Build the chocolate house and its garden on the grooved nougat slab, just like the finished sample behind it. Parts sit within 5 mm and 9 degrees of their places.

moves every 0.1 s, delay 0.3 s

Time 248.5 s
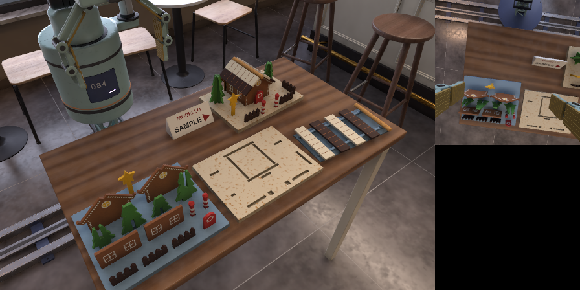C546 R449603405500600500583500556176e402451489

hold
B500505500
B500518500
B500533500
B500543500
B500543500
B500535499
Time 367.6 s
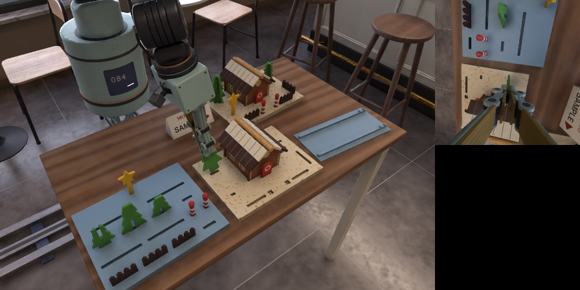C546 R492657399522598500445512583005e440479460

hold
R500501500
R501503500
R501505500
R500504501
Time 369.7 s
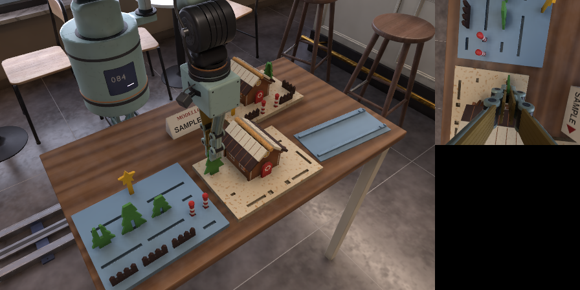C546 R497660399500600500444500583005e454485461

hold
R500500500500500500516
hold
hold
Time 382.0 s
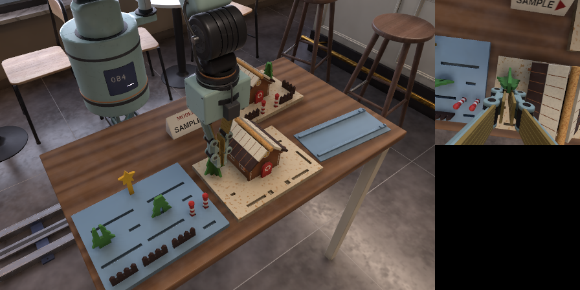C546 R500661394500600500583500556006e456488458

hold
hold
hold
R500497500
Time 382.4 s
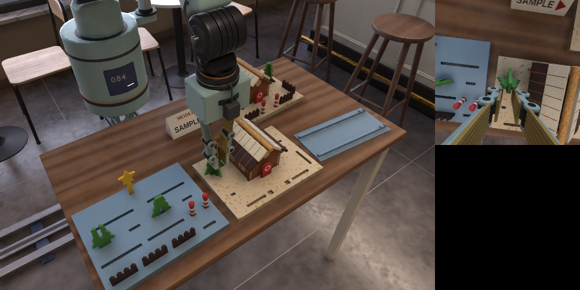C546 R500661394500600500583500556020e456488458

R500492500
R500484500
R500476500
R500467500
R499460499
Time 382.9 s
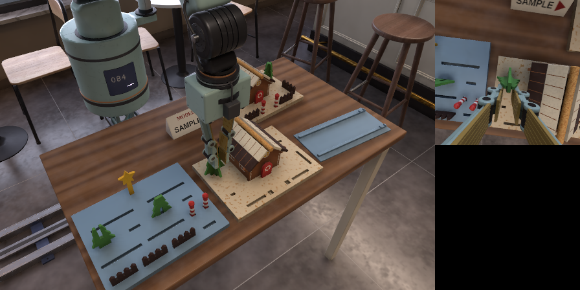C546 R500659395500600500583500556020e455486459

R495463496500498500500
R490469492500496501503
R481475486501492501503
R474477480501487500500
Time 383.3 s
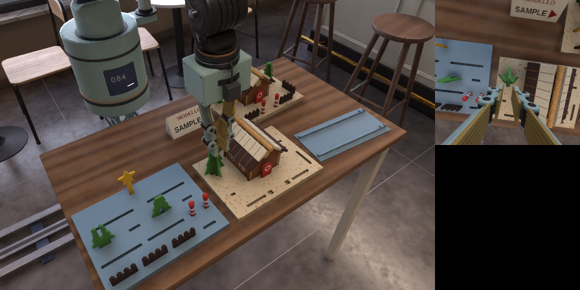C546 R500645394500600500583500556020e450479466

R470483477501483500500
R471488477500482500500
R473493478500481501500
R472494480500481501500
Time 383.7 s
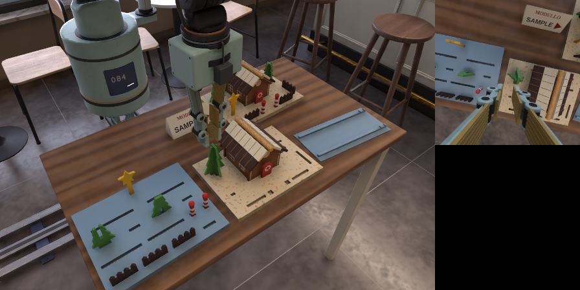C546 R491635388500600500574500567023e442475466

R472496480500481501500
R473496479499481501500
R473497479499481501500
R472498479499481501500
